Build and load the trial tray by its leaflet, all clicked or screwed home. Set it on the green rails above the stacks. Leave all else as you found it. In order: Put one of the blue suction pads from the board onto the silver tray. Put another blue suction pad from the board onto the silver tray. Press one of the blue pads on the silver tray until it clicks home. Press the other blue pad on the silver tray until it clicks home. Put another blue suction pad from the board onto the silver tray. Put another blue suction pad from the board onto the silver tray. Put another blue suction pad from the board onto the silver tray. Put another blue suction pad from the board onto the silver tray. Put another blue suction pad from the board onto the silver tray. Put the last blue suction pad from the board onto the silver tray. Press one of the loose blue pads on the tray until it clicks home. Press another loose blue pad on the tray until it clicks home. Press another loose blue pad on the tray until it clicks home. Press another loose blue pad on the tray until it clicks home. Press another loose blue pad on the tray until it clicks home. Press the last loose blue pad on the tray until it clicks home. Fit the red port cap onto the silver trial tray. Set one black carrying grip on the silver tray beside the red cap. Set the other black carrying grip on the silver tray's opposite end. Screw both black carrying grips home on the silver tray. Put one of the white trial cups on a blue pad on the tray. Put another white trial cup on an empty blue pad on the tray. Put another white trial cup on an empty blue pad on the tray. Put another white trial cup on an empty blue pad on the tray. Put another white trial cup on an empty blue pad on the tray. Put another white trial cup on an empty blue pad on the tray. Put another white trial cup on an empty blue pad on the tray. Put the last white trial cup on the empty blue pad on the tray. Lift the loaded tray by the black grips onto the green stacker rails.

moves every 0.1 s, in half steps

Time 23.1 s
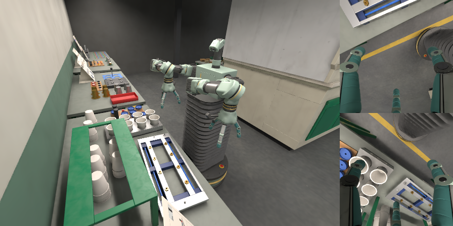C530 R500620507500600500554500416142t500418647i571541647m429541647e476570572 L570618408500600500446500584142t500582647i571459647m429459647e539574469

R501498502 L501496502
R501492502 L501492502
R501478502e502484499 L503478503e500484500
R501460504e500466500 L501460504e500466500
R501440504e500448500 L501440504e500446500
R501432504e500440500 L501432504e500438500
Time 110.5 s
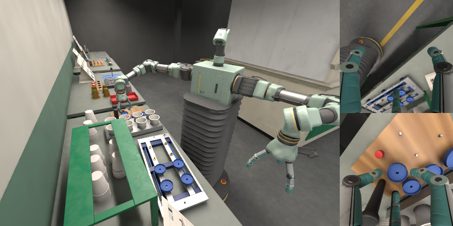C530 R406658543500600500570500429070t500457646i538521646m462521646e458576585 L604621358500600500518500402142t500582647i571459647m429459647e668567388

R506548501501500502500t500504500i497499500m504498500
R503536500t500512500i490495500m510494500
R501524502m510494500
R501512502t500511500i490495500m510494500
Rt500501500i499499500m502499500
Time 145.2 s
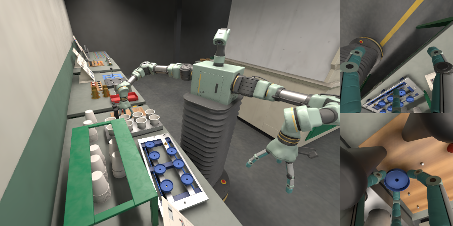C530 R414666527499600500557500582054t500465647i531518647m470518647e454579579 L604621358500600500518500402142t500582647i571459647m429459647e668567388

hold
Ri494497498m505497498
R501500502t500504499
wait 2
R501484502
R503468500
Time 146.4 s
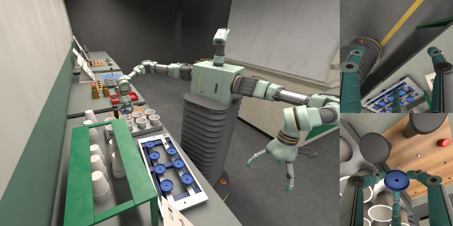C530 R417652525499600500557500582052t500465646i529517646m471517646e456575582 L604621358500600500518500402142t500582647i571459647m429459647e668567388

R574408430
R587434417e478486464 Le494500499
R595456408
R603476404i497496499
R603486404
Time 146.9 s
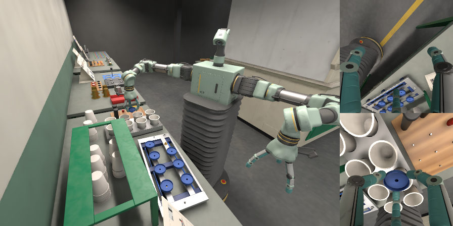C530 R434637508499600500557500582052t500465646i530517646m471516646e452573576 L604621358500600500518500402142t500582647i571459647m429459647e668567388

R604494403
R603496402
R605498400
R606500402
R604502403
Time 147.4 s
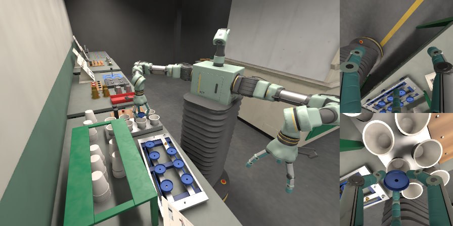C530 R455636488499600501557500582052t500465646i530516646m471516646e445574557 L604621358500600500518500402142t500582647i571459647m429459647e668567388

R603504402e478508364
R603506402
R603506402
R604508403499500498500
R603510404
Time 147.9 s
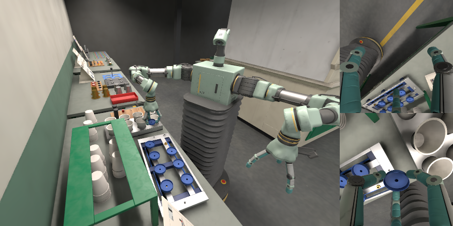C530 R473638469499600501557500582052t500465646i530516646m471516646e442576529 L604621358500600500518500402142t500582647i571459647m429459647e668567388

R603510404
R600510404
R592508413
R579506426
R552504453
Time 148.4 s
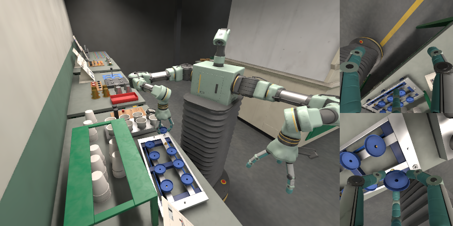C530 R495640449499600501557500582052t500465646i530516646m471516646e448580501 L604621358500600500518500402142t500582647i571459647m429459647e668567388

R528500477
hold
hold
hold
hold
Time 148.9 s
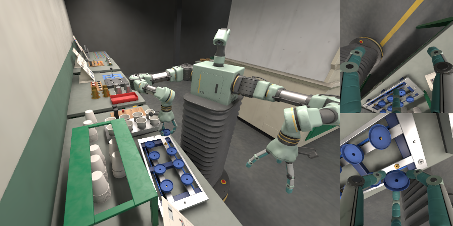C530 R498641445500600500557500582052t500465646i530516646m471516646e450581496 L604621358500600500518500402142t500582647i571459647m429459647e668567388

hold
R500498503
R499498506
hold
hold
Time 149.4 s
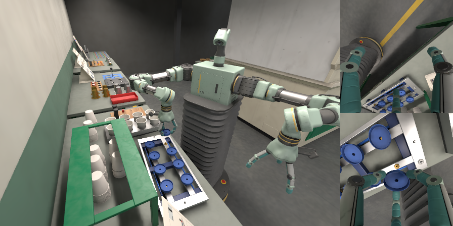C530 R498641446500600500557500582052t500465646i530516646m471516646e450581497 L604621358500600500518500402142t500582647i571459647m429459647e668567388

hold
hold
R500528503
R500556503
R499578506
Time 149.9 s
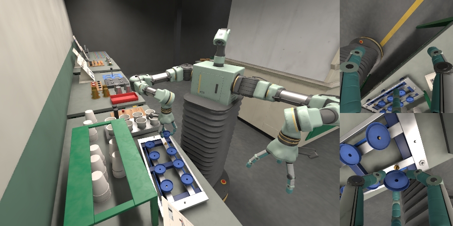C530 R498646446500600501557500582052t500465646i530516646m471516646e450583497 L604621358500600500518500402142t500582647i571459647m429459647e668567388

R498576504
R500558503
R500542503
R503530503
R501524504
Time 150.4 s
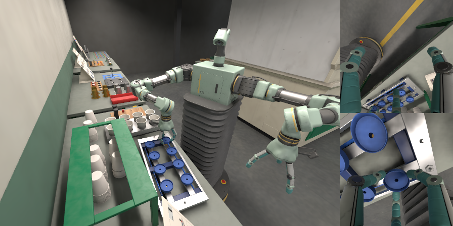C530 R498656446500600500557500582053t500465646i531516646m470517646e451591498 L604621358500600500518500402142t500582647i571459647m429459647e668567388

R500516503
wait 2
R500502503
hold
Ri494497499m505496499
Rt500502500i497499500m503498500
Rt500501500i499500500m501500500
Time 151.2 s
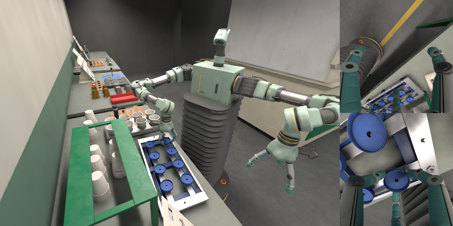C530 R498658446500600500557500582055t500465646i532517646m469517646e451592498 L604621358500600500518500402142t500582647i571459647m429459647e668567388

Rt500498500i501501500m499501500
Rt500497500i502501500m498501500
Rt500496500i503502500m497502500
Rt500494500i505503500m495503500
Ri504503500
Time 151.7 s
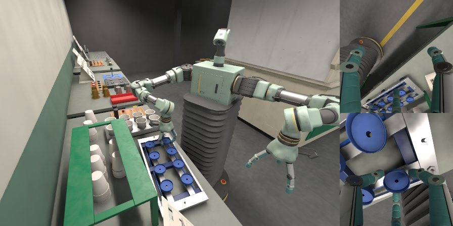C530 R498658446500600500557500582062t500461646i535518646m466519646e451592498 L604621358500600500518500402142t500582647i571459647m429459647e668567388

hold
Ri501502500
Rt500499500
R500484503
R500460503
R500448503500506500500t500508500i493496500m507497500
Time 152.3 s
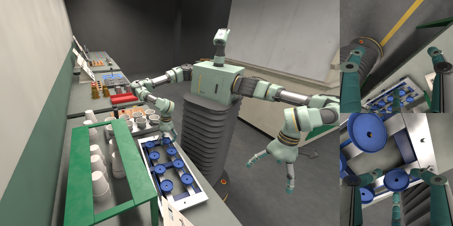C530 R498657446500600500557500582070t500457646i538521646m462521646e451591498 L604621358500600500518500402142t500582647i571459647m429459647e668567388

R500452503500520500500t500511500i490494500m510495500
R500466503500532500500t500511500i490494500m510495500
R500476503500540500500t500511500i490494500m510494500
R500480503500544500500t500511500i490495500m510494500
R500480503500544500500t500511500i490495500m510494500
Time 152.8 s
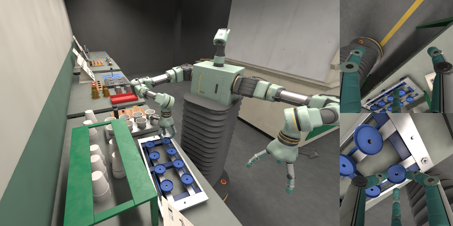C530 R498650446500600500570500572043t500471646i526515646m474515646e451588498 L604621358500600500518500402142t500582647i571459647m429459647e668567388

R500488503500540500500t500511500i490494500m510494500
R500500500500532500500t500503499i495497498m504498498
R501508502500522500500t500513494i483490491m517490491
Rt500501500i498499500m502499500
Rt500511496i486492494m513492494
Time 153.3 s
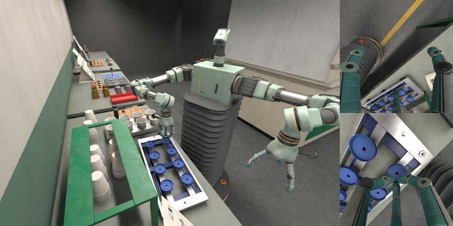C530 R498649446500600501585500553006t500487643i509505642m491505642e451590498 L604621358500600500518500402142t500582647i571459647m429459647e668567388

Rt500496504i505503505m494503505
Rt500504499i495497498m505497498
R500498503t500512494i485492490m515492490
R500502503t500497501i505503502m496503502
R498526501t500493503
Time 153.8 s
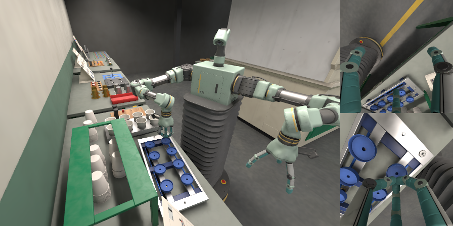C530 R498650446500600500585500552000t500491643i506503642m494503642e451590498 L604621358500600500518500402142t500582647i571459647m429459647e668567388

R498550501499500498500
R498564504
R498560504
R498540504
R501524504
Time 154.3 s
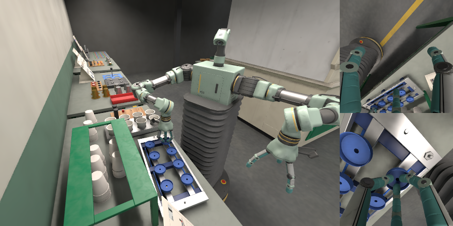C530 R498657445500600499585500552015t500485645i514508645m487508645e452596499 L604621358500600500518500402142t500582647i571459647m429459647e668567388

R501498504t500505498i493496497m507495497
R502470499t500512495i485491492m515491492
R511458476t500519490i477487485m522486485
R523452446t500514493i483490489m516490489
R537466421t500492504i508505505m492505505
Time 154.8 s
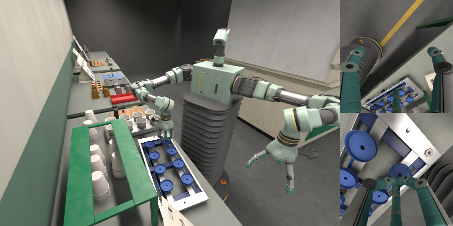C530 R499653442500600500585500552000t500492642i505502641m494503641e453593495 L604621358500600500518500402142t500582647i571459647m429459647e668567388

R544482408
R542496402
R535510410
R524524437
R513536469
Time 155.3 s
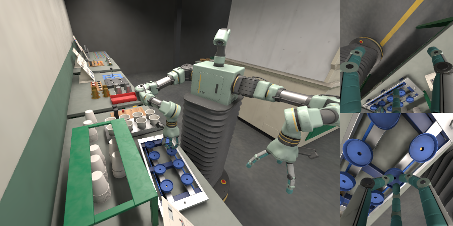C530 R507653424500600501585499552015t500484646i513507646m487508646e463592479 L604621358500600500518500402142t500582647i571459647m429459647e668567388

R505546493
R501548502
R500536503
R501526504
R500500503t500499501m499500501
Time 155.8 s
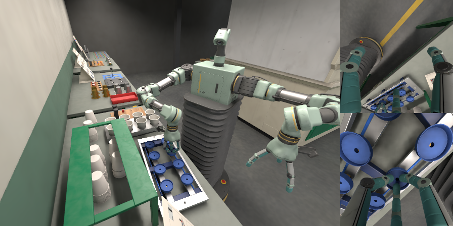C530 R507657422500600499585501552015t500485646i514508646m487508646e464595478 L605621359500600500518500402142t500582647i571459647m429459647e668567388

R502472499t500501500i497499499m502498499
R511460476t500506497i492496496m508495496
R524454447t500510495i487493493m513493493
R535464423t500498501i503501502m497502502
R542480409
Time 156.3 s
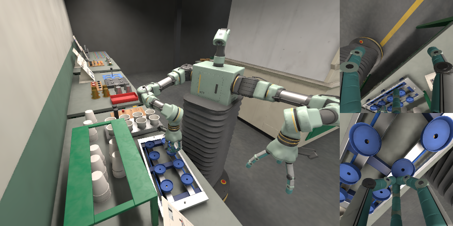C530 R510652415501600500585499552001t500490643i507504643m493504643e468591472 L604621358500600500518500402142t500582647i571459647m429459647e668567388

R540496403i507504504
R535510410
R524526437
R513536469
R504546492
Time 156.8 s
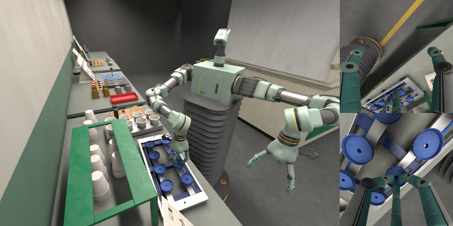C530 R516653400501600501585499552016t500484646i514507647m486508647e481591461 L604621358500600500518500402142t500582647i571459647m429459647e668567388

R501546502
R501534504
R499528506
R498500504i500501501
R494472502i500501500m500499500
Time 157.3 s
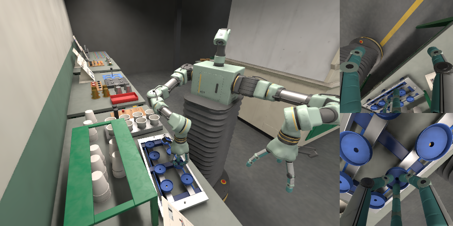C530 R517657399500600499585500552015t500484646i514507646m487508646e482593461 L604621358500600500518500402142t500582647i571459647m429459647e668567388

R470460491t500503499i495498498m505497498
R441454481t500508497i490494495m511494495
R413464472t500499501i501501501m499501501
R400480468i504502502
R396496463t500495502
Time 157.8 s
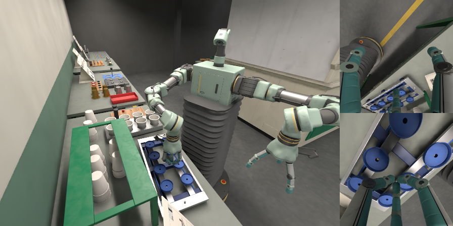C530 R505651395500600500585499552010t500486646i511506645m489506646e480587461 L604621358500600500518500402142t500582647i571459647m429459647e668567388

R403510465m497502501
R431524476
R464536488
R489546499
R498548504
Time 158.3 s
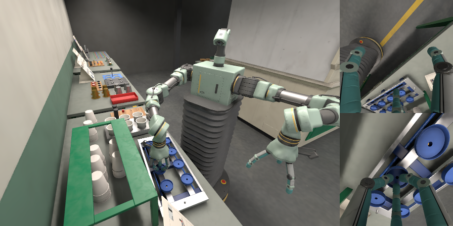C530 R492656389501600500585499552016t500484647i514508646m486508647e482588459 L604621358500600500518500402142t500582647i571459647m429459647e668567388

R499534506
R499526506
R499500506e506508498
R499472506t500501499i498499499m502498499
R501468504t500505498i493496497m507495497
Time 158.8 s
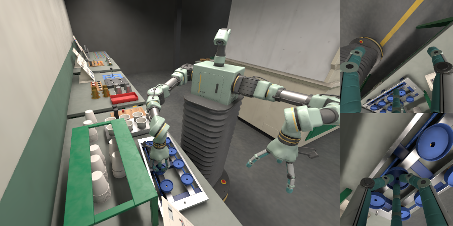C530 R492657389500600500585500552015t500485646i513508646m487508646e483589459 L604621358500600500518500402142t500582647i571459647m429459647e668567388

R501468504t500509496i489494494m512493494
Rt500498502i502501502m498501502
hold
Rt500494503
Rm496502501
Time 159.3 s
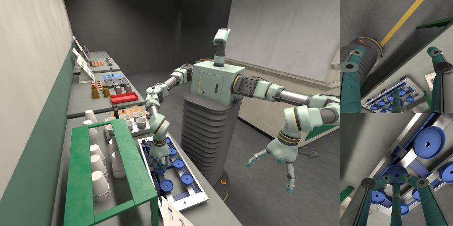C530 R492653390500600500585500552013t500485647i513507646m488507647e481587460 L604621358500600500518500402142t500582647i571459647m429459647e668567388

R494494518
R482486545
R471480575
R463482597
R462492605
